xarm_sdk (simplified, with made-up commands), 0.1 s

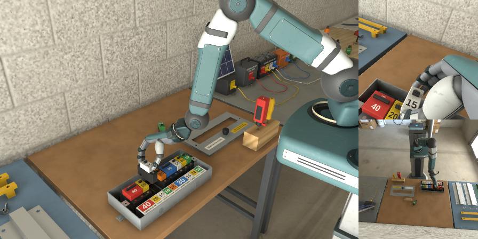R 521 269 937, 4 46 -89, 100 -9 -1, 39, tips 15 20 124, 22 74 125, 4 74 125. Base. Camera -67 855 1588, 53 -68 -50, -78 -62 2
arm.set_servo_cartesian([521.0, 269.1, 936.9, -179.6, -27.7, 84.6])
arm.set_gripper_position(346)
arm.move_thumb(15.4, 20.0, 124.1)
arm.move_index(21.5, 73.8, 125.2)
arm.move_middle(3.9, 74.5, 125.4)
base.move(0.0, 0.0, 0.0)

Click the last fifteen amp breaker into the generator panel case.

arm.set_servo_cartesian([520.2, 269.9, 930.7, -179.7, -27.8, 84.6])
arm.set_gripper_position(218)
arm.move_thumb(18.0, 47.4, 116.7)
arm.move_index(20.8, 55.6, 120.9)
arm.move_middle(4.1, 64.4, 122.8)
base.move(0.1, 0.0, 0.0)
